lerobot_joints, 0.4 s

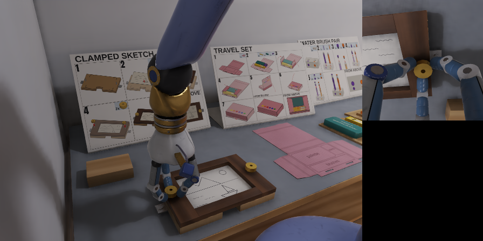R joints -30 23 -10 124 7 33 -34, 406 134 47, 1 0 -100, 66 75 1, 25, tips 0 -20 148, 18 11 148, -18 10 147. Torso joints 493. Base. Camera 61 313 396, 78 -46 -43, -50 -86 1
{"j1.pos": -29.8, "j2.pos": 22.8, "j3.pos": -9.8, "j4.pos": 124.5, "j5.pos": 7.2, "j6.pos": 32.9, "j7.pos": -34.1, "grip.pos": 17, "thumb_x.pos": 0.0, "thumb_y.pos": -19.5, "thumb_z.pos": 147.6, "index_x.pos": 17.7, "index_y.pos": 10.7, "index_z.pos": 147.5, "middle_x.pos": -17.9, "middle_y.pos": 10.1, "middle_z.pos": 146.6, "t1.pos": 492.6, "forward.pos": 0.0, "left.pos": 0.0, "turn_left.pos": 0.0}

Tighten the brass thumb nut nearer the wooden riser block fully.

{"j1.pos": -29.7, "j2.pos": 22.8, "j3.pos": -9.8, "j4.pos": 124.5, "j5.pos": 7.2, "j6.pos": 32.8, "j7.pos": -34.1, "grip.pos": 4, "thumb_x.pos": 0.0, "thumb_y.pos": -4.4, "thumb_z.pos": 141.0, "index_x.pos": -0.2, "index_y.pos": -0.5, "index_z.pos": 137.8, "middle_x.pos": -1.5, "middle_y.pos": 1.3, "middle_z.pos": 138.6, "t1.pos": 492.5, "forward.pos": 0.0, "left.pos": 0.0, "turn_left.pos": 0.0}
